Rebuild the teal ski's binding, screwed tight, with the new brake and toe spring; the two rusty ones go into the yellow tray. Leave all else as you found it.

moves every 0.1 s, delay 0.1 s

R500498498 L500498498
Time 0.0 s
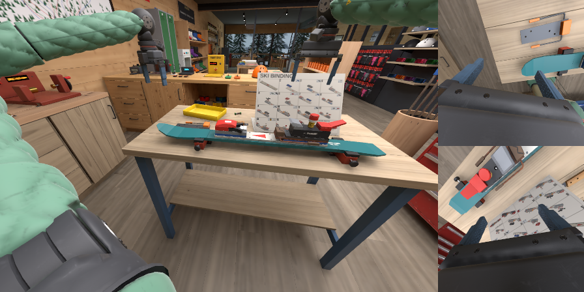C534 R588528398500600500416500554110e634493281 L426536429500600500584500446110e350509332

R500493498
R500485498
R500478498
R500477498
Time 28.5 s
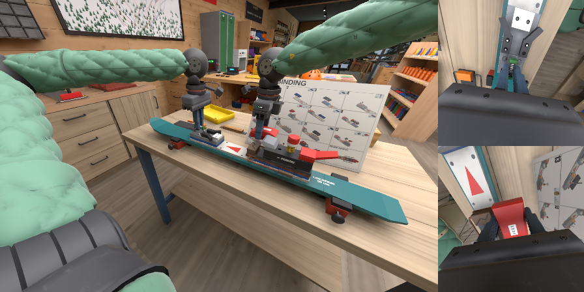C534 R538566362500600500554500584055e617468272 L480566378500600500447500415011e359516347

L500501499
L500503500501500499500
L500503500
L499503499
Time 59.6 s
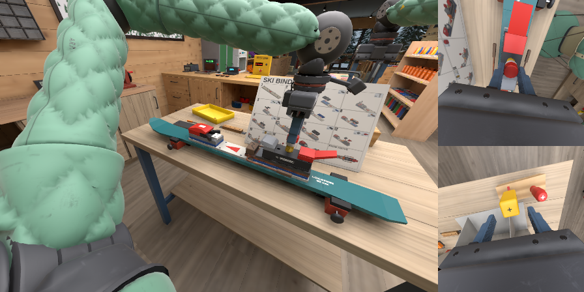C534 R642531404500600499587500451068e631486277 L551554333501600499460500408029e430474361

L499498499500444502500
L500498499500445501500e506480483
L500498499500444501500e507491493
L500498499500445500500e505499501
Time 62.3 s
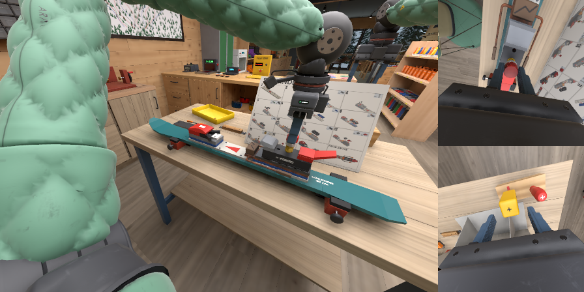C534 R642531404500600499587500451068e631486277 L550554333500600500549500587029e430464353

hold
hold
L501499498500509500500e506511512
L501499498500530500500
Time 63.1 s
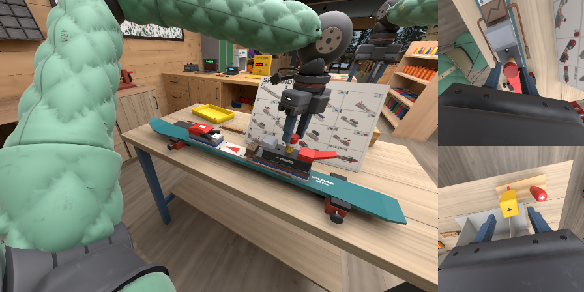C534 R642531404500600499587500451068e631486277 L551554333500600500597500525039e430476363

L500499498500555500500
L500499498500556500500e507530521
L500499498500555500500e507531521
L501499499500555500500e508529519
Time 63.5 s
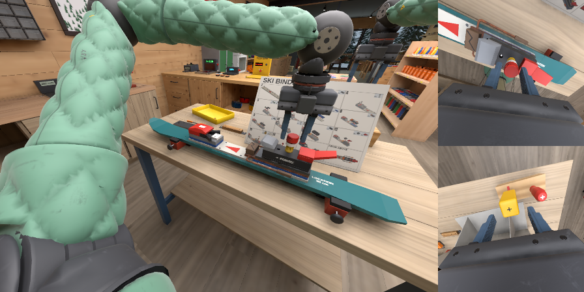C534 R642531404500600499587500451068e631486277 L550553333500600500584500446039e431487372

L501499498500555500500e508526517
L500499498500556500500e508528517
L500499498500556500500e508528516
L500499498500555500500e508526514
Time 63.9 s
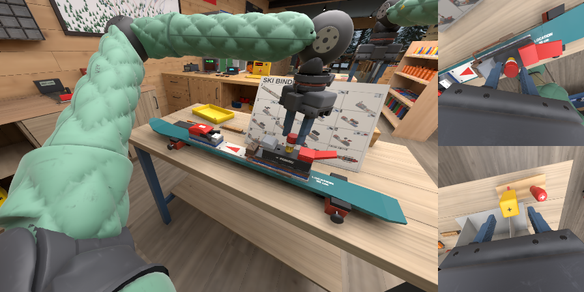C534 R642531404500600499587500451068e631486277 L551553333500600499517499401039e433497378

L500499499500555500500e508525513
L500499499500556500500e509526513
L501499498500554500500e509524512
L501499498500552500500e505510505
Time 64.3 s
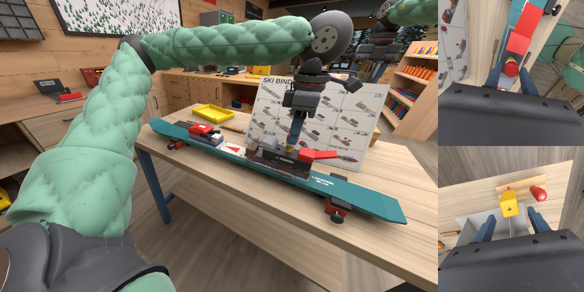C534 R642531404500600499587500451068e631486277 L551554333500600499440499420039e436506382

L500499498500551499500
L500498498501550499500
L500499499501550500500e503503502
L501498499500550500500
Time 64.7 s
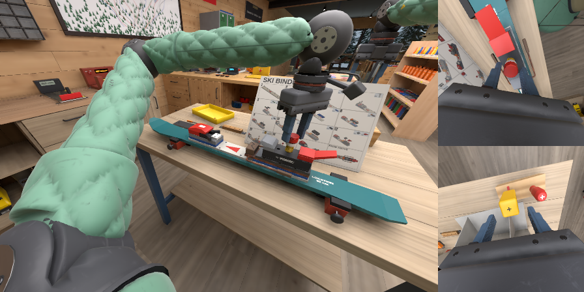C534 R642531404500600499587500451068e631486277 L551554333500600500402500482039e436507382

L500498498500551500500e501499500
L500499498500551500500
L500498498500550500500e501505503
L501499499500550499500e502505502
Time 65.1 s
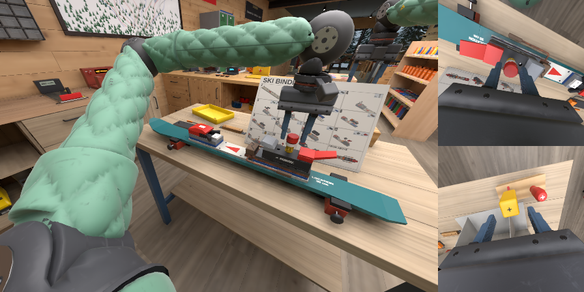C534 R642531404500600499587500451068e631486277 L550554333499600499416500554039e436507382

L500499499500551499500
L500499499500550500482e504509504
L500499499500551500500
L501498498500546500500e502499500
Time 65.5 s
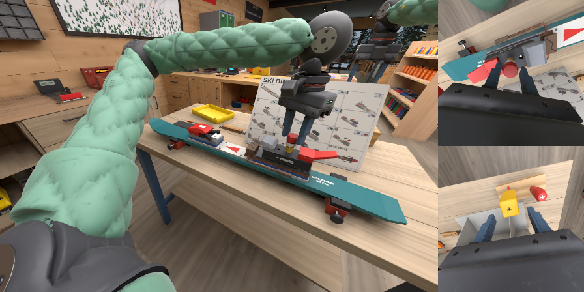C534 R642531404500600499587500451068e631486277 L551554333500600499476501597029e436509383

L500499499500527500500e499491496
L500499499500506500500e497485493
L500499499500484500500
L500499499501470500490
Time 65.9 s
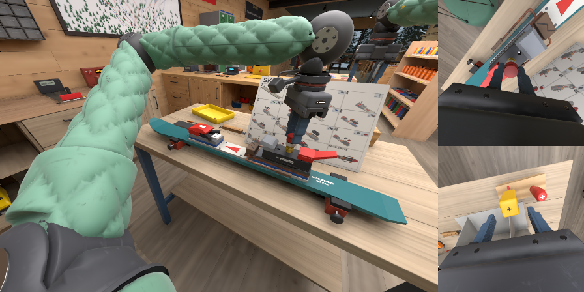C534 R642531404500600499587500451068e631486277 L551553333500600499490501599029e434502380

L500499499501462500500
L500499499500454500500
L500499499500448500500e499482490
L500499499501444501500
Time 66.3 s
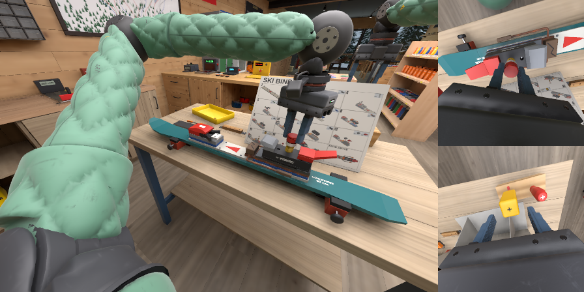C534 R642531404500600499587500451068e631486277 L551554333500600499431501572029e432493375

L500499499500445501500e501481489
L500499499500448501500
L500499499500450501500e503487492
L500499499501450501500e503490494
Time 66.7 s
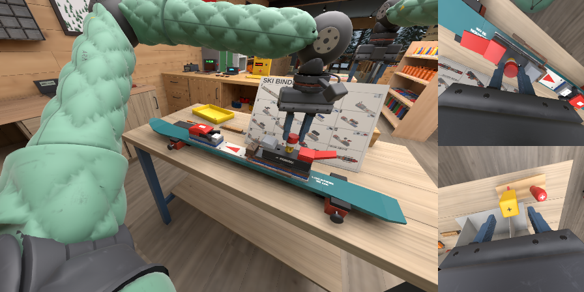C534 R642531404500600499587500451068e631486277 L551554333500600499400500503029e431484369

L500498499500446501500
L500498499500444501500e504478485
L500498499500446501500
L500498499500444502500e506476481
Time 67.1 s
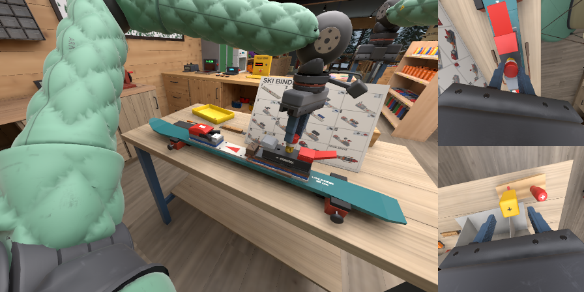C534 R642531404500600499587500451068e631486277 L551554333501600499429500430029e430475362

L500498499500445502500
L500498499500444501500e507477480
L500498499500446501500e507488490
L500498499500444501500e507497499
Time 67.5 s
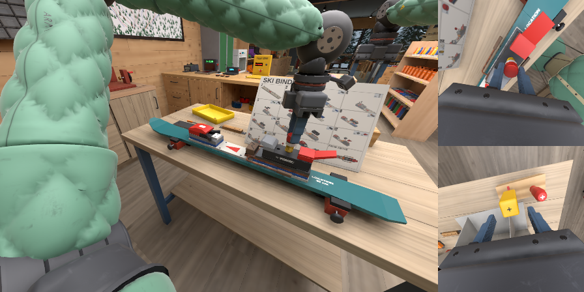C534 R642531404500600499587500451068e631486278 L551553333500600500502500400029e430465354

L500498499500444501500e506502504
L500498499500446501500e505503505
L500498499500444500500e505504504
L500498499500444500500e505503504
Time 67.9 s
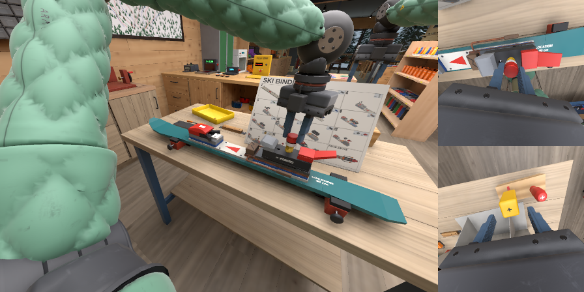C534 R642531404500600499587500451068e631486277 L551553333500600500575500434029e430464353

L500498499500445500500e505503505
L500498499500445500500e505504505
L500498499500444500500e505504505
L500497499500446500500e505504504
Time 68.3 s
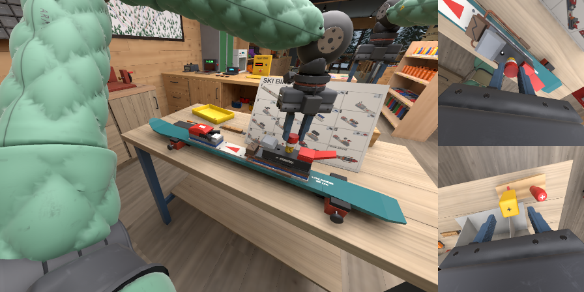C534 R642531404500600499587500451068e631486277 L551553333500600500599500511029e430464353

L500497499500446501500e505504505
L500497499500445501500e505504504
L500497499500446500500e505503504
L500497499500463500500e506503504
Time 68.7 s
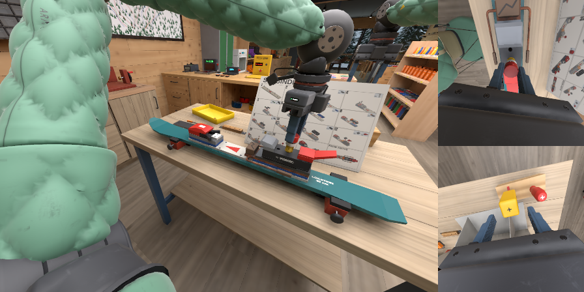C534 R642531404500600499587500451068e631486277 L551553333500600500561500579029e430464353

L500497499500484500500
hold
hold
L500499499500500500500
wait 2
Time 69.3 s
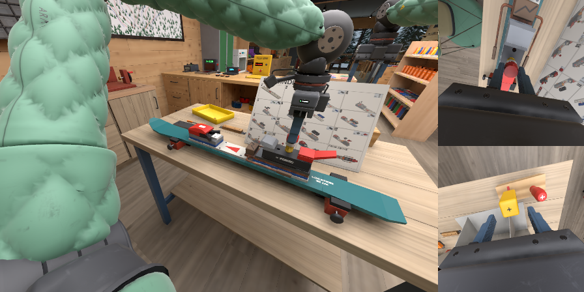C534 R642531404500600499587500451068e631486277 L551553333500600500549500587029e430464353

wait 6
L500499499500500500510
L500498499500501500500
hold
hold
hold
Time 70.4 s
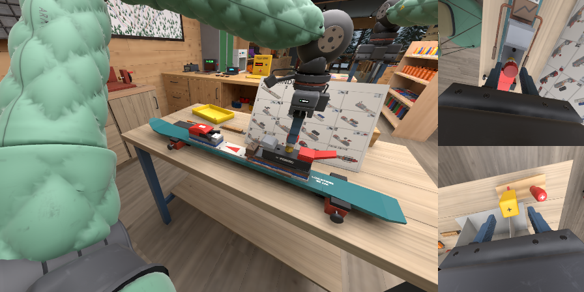C534 R642531404500600499587500451068e631486277 L551553333500600500549500587039e430464353

hold
L500499498500510500500
L500499498500532500500e505521521
L501499499500549500500e505531529
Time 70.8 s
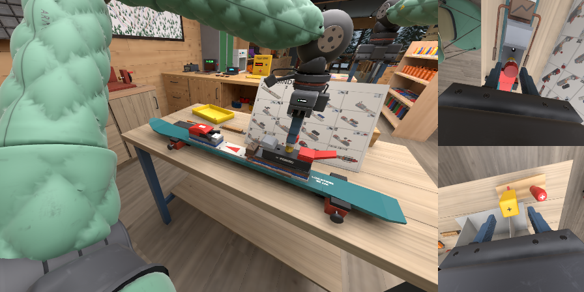C534 R642531404500600500587500451068e631486277 L551553333500600500566500575039e430467356

L500499499500555500500
L500499499500554500500e505531526
L500498498500554500500e506532526
L500499498500556500500
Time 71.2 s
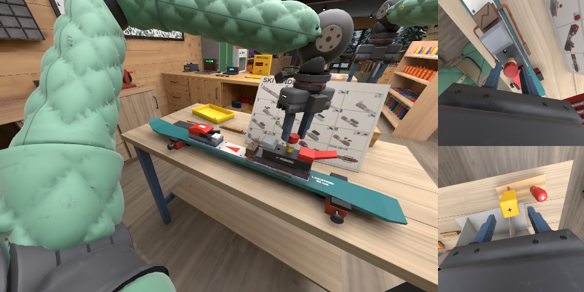C534 R642531404500600499587500451068e631486277 L551553333500600500600500503039e430479366

L500499498500555500500e507529521
L500499498500555500500e508531521
L501499499500555500500
L501499499500556500500e508528518
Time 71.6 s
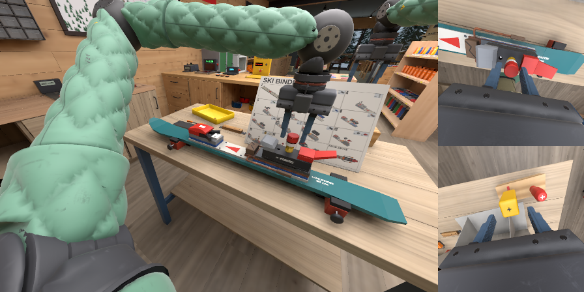C534 R642531404500600499587500451068e631486277 L551553333500600500570500429039e432490373

L500499498500556500500e508529518
L500500498500555500500e508528516
L500499498500556500500e507527515
L500499499500556500500e508527514
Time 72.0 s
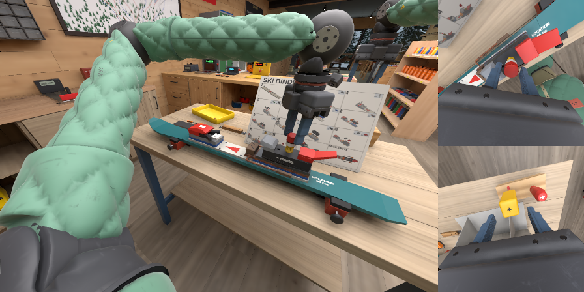C534 R642531404500600499587500451068e631486277 L550553333500600499495499400039e434500379

L501498499500556500500e509526513
L501499498500554500500
L500499498500553500500e504509505
L500499498500551499500
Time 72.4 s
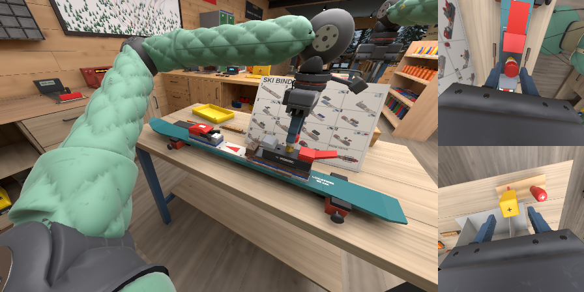C534 R642531404500600499587500451068e631486277 L551553333499600499424499435039e436506382

L500498498500549499500
L500499499501551500500e502504502
L501499499501550500500
L501498498500551500500e501499500
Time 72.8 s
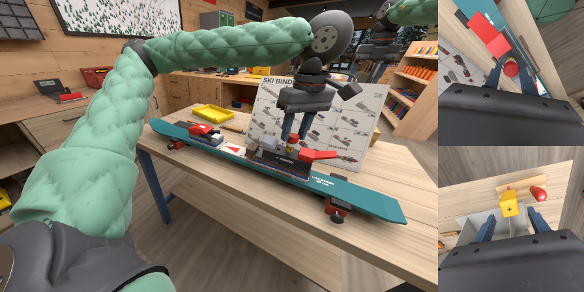C534 R642531404500600499587500451068e631486277 L551553333500600500400500503039e436507382

L500498498500550500500
L500498498500549499500e501504502
L500499499500551499500e502505502
L500498499500550500500
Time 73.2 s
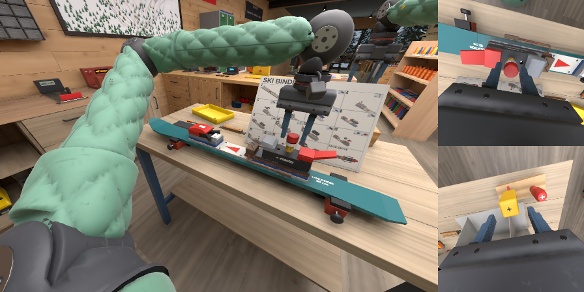C534 R642531404500600499587500451068e631486277 L550553333500600499429500571039e435507382

L500499498500549500482
L501499498500549500500e505511505
L501499499500544500500e500497499
L500499499500526499500e497490495
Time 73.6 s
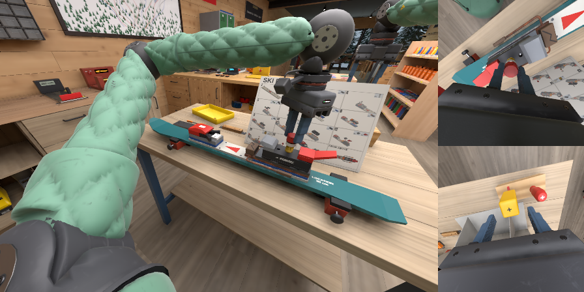C534 R642531404500600499587500451068e631486277 L551553333499600499492501600028e436507382

L500500499500504500500e496485493
L500500499500483500491e496481491
L500500499500469500500
L500499499500461500500e499486493
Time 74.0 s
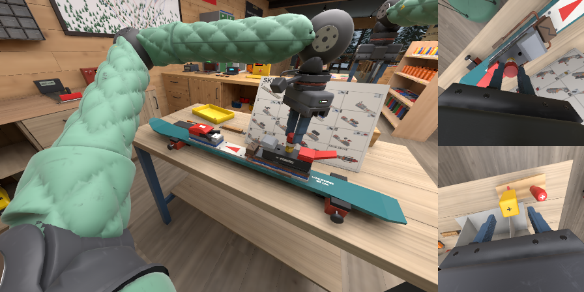C534 R642531404500600499587500451068e631486277 L551553333500600499476501597028e433499378

L500499499500454501500
L501499499500447501500e500482490
L501499499500445501500
L500499499501444500500e500481488
